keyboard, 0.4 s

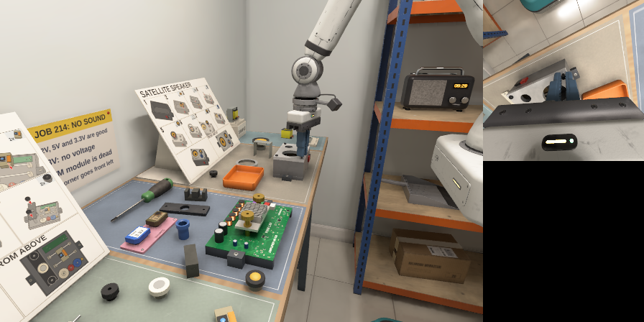R 172 268 780, 0 100 0, -64 0 -77, 7. Base. Camera 357, 0 35 94, 100 1 0

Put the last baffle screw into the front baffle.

> f7 x7
